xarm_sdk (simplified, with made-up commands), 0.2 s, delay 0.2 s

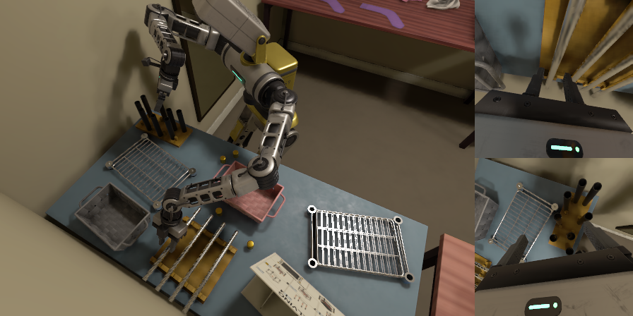R 419 -105 254, 46 -21 -87, -43 -90 -1, 110. L 621 387 61, 41 22 -88, -47 88 0, 38. Base. Camera 525 756 986, -26 -50 -82, -87 49 -2
right.set_servo_cartesian([418.9, -105.4, 253.8, -179.7, -30.1, -25.4])
right.set_gripper_position(850)
left.set_servo_cartesian([620.8, 387.2, 60.7, 179.9, 28.0, -152.1])
left.set_gripper_position(294)
base.move(0.0, 0.0, 0.0)

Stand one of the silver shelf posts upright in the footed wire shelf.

right.set_servo_cartesian([419.1, -105.7, 253.6, -179.7, -30.1, -25.4])
left.set_servo_cartesian([620.9, 387.3, 33.2, 180.0, 28.0, -152.1])
base.move(-0.2, 0.0, 0.0)
